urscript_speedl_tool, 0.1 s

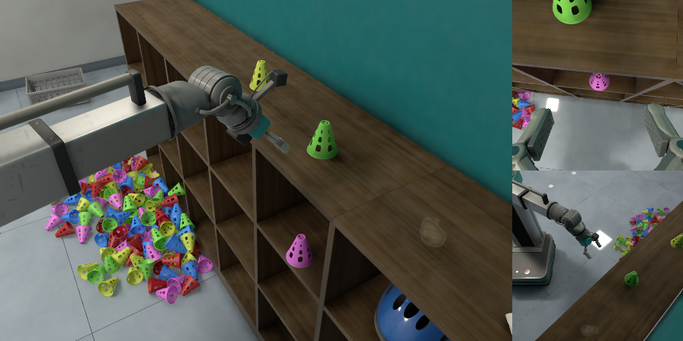R 27 466 686, 50 77 40, 63 0 -78, 70. Camera 899, -1 62 79, 100 1 0

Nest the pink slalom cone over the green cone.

speedl(in_tool([-0.064, 0.000, 0.075, 0.00, 0.00, 0.00]), a=5)
rq_move(1)
